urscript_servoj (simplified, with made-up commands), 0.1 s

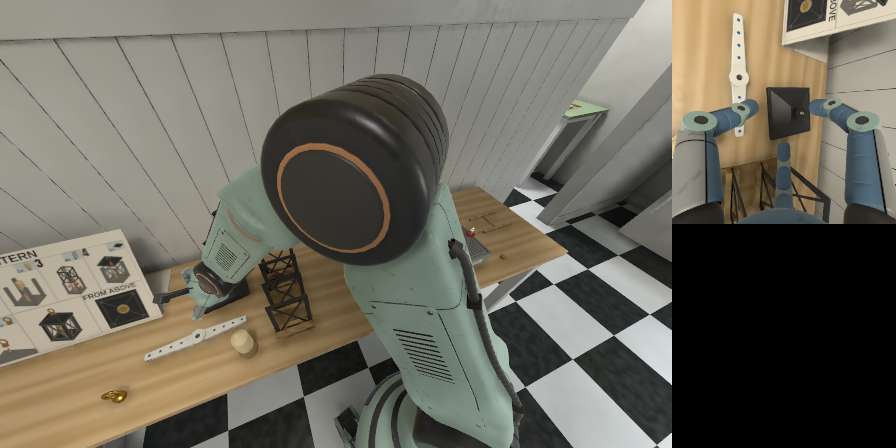R joints -33 19 120 2 -3 58, 460 323 187, 49 38 -78, 81 -53 26, 65, tips 0 -41 146, 35 20 147, -35 20 147. Torso joints 290. Base. Camera 41 169 724, 61 -35 -71, -50 -86 0
servoj([-0.5799, 0.3275, 2.0895, 0.0276, -0.0480, 1.0169])
rq_move(138)
set_thumb([0.000, -0.041, 0.146])
set_index([0.035, 0.020, 0.147])
set_middle([-0.035, 0.020, 0.147])
set_torso([0.290])
set_base([0.000, 0.000, 0.0000])

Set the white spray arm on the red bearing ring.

servoj([-0.6348, 0.4494, 1.8224, -0.0698, 0.3458, 1.0133])
set_middle([-0.036, 0.020, 0.146])
